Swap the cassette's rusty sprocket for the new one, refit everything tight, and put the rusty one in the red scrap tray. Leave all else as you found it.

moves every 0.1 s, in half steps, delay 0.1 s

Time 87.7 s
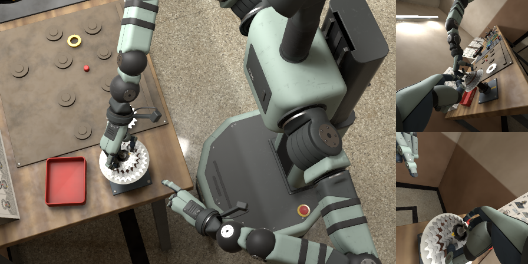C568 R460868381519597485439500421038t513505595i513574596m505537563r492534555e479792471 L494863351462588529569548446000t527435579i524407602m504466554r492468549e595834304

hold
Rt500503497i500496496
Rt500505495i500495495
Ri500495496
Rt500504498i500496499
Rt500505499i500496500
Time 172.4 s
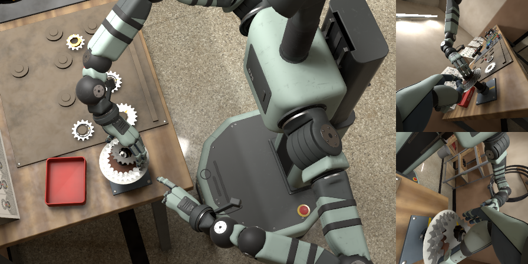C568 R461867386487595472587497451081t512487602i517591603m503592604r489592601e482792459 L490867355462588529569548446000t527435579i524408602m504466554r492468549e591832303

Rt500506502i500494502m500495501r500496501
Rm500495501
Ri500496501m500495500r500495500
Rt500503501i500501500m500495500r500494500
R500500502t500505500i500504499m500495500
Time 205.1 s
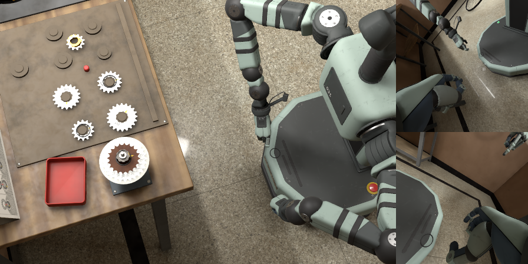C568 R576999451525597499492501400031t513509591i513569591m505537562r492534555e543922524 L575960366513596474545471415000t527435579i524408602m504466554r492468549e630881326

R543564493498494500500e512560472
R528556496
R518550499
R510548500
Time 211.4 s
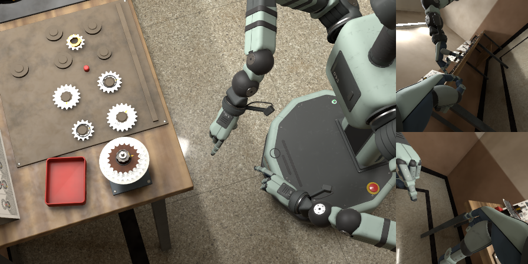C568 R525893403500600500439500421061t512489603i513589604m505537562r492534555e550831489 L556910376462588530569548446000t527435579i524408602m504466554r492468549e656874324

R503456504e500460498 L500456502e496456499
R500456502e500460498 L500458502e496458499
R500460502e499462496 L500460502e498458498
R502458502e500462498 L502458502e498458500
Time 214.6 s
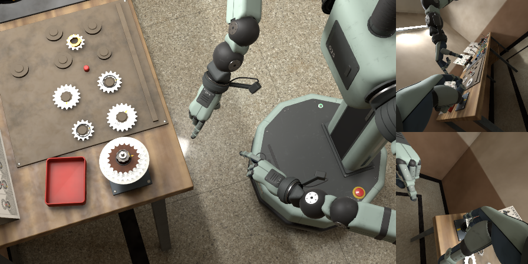C568 R509851398500600500439500421061t512489603i513589604m505537562r492534555e535787484 L540867370462588529569548446000t527435579i524408602m504466554r492468549e642830319

B553500501
B554500501
B554500501
B551500501
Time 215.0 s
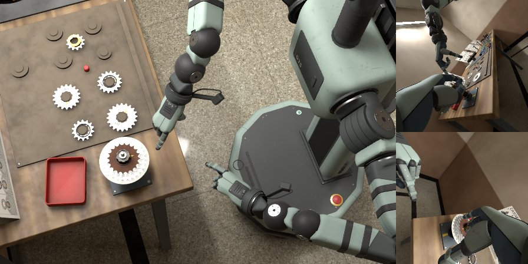C568 R484851389500600500439500421061t512489603i513589604m505537562r492534555e508787475 L515867362462588529570548447000t527435579i524408602m504466554r492468549e615830310

B548500501
B544500501
B538500500
B530500500
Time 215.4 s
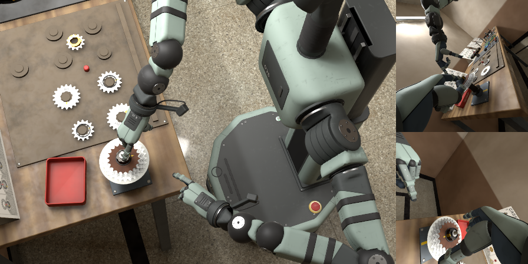C568 R465851383500600500439500421061t512489603i513589604m505537562r492534555e489787469 L496867356462588529570548447000t527435579i524408602m504466554r492468549e597830304

B522500501
B514500501
hold
hold
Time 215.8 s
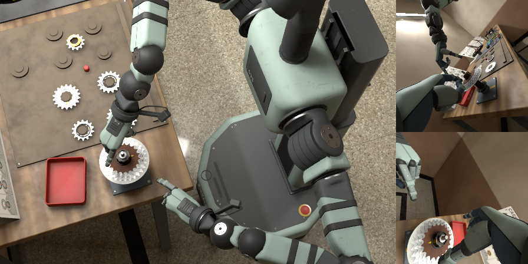C568 R459851380500600500439500420061t512489603i513589604m505537562r492534555e483787467 L490867353462588529570548447000t527435579i524408602m504466554r492468549e592830302

B500500500
hold
hold
Ri501500500m500500502
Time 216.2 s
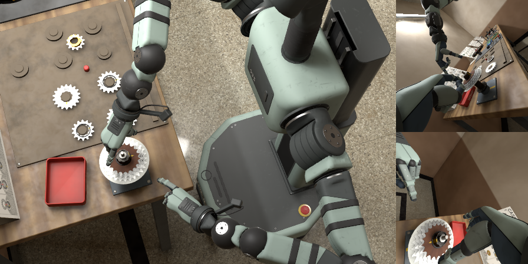C568 R459851381500600500439500421061t512489603i513589604m505537562r492534555e483787466 L490867353462588529570548447000t527435579i524408602m504466554r492468549e591830302

Ri503500500m499502515
Ri505500500m499515532
Ri506501500m500543539
Rm501546528
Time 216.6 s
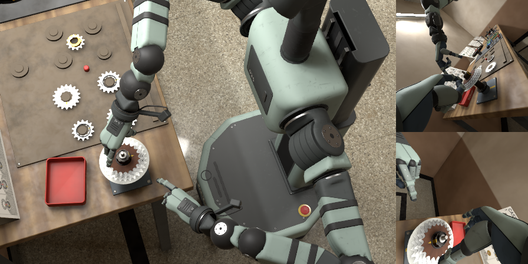C568 R459850381500600500439500420068t512489603i517589604m504550594r492534555e483787467 L491867354462588529570548447000t527435579i524408602m504466554r492468549e591830302

Rm501536510
Rm501519501
hold
R503500504
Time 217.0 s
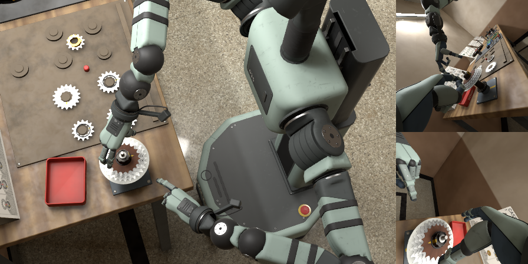C568 R459851381500600500439500421081t512489603i520590604m505588605r492534555e483787467 L490867354462588529570548447000t527435579i524408602m504466554r492468549e591830302

R503510504
R501524506m500501500
R501532508
R501532508500502500500
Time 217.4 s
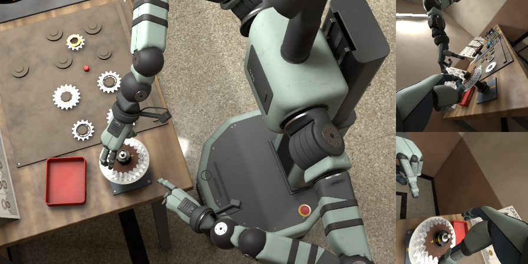C568 R459855381500600500439500421081t512489603i520590604m506589605r492534555e482789467 L490867354462588529570548447000t527435579i524408602m504466554r492468549e591830302

R503520504
R502506502
hold
hold
hold
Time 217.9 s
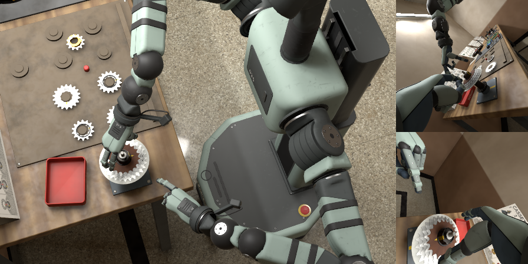C568 R459858381500600500439500421081t512489603i520590604m506590605r492534555e481790466 L490867354462588529570548447000t527435579i524408602m504466554r492468549e591830302

hold
R501498504
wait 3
R503508504503500508500 L485504519
R503518504506500513500 L465510534
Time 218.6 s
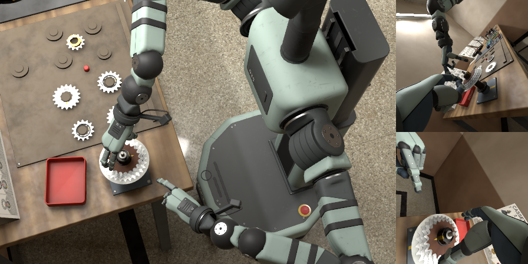C568 R459858382500600500439500421081t512489603i520590604m506590605r492534555e481790466 L490867354462588529570548447000t527435579i524408602m504466554r492468549e591830302

R502524502508500515500 L454514542
R502526502511500516500 L452516542500502500500
R504524501510500515500 L461518535
R505518503506500511500 L472518527
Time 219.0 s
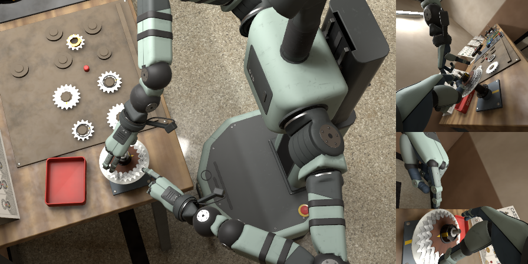C568 R459864382487599509439499421081t512489603i520590604m506590605r492534555e483789459 L479871363463588530569548446000t527435579i524408602m504466554r492468549e573822301

R505508503503500508500 L480518524
L483518519
L490512512
hold
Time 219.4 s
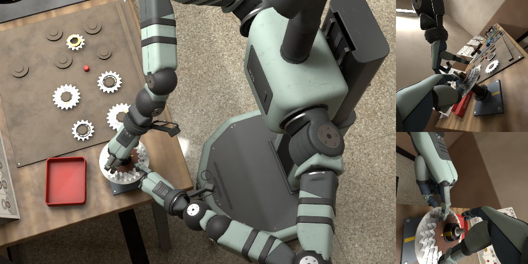C568 R459865382484598510439498421081t512489603i520590604m506590605r492534555e483789458 L475875366462588530569548446000t527435579i524408602m504466554r492468549e565821302

hold
hold
hold
hold
